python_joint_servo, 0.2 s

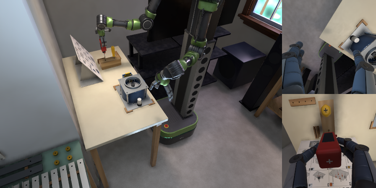R joints 10 18 85 -39 -93 -107, 573 -380 1041, 1 1 -100, -2 100 1, 35, tips 0 -26 144, 12 26 146, -12 26 146. L joints 33 -6 114 42 -105 100, 402 341 1040, 0 0 -100, 50 -86 1, 126, tips 0 75 146, 12 -74 146, -12 -74 147. Torso joints 823. Base. Camera 857 1047 1867, -29 -64 -71, -91 41 1
right.servo_j([0.182, 0.321, 1.480, -0.674, -1.619, -1.866])
right.gripper.move(0.035)
right.move_thumb(0.000, -0.026, 0.144)
right.move_index(0.012, 0.026, 0.146)
right.move_middle(-0.012, 0.026, 0.146)
left.servo_j([0.574, -0.102, 1.992, 0.736, -1.840, 1.747])
left.gripper.move(0.126)
left.move_thumb(0.000, 0.075, 0.146)
left.move_index(0.012, -0.074, 0.146)
left.move_middle(-0.012, -0.074, 0.147)
torso.move(0.823)
base.move(0.000, 0.000, 0.000)

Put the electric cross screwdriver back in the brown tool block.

right.servo_j([0.181, 0.319, 1.464, -0.674, -1.604, -1.852])
right.gripper.move(0.020)
right.move_thumb(0.000, 0.007, 0.130)
right.move_index(0.012, -0.002, 0.136)
right.move_middle(-0.012, -0.002, 0.135)
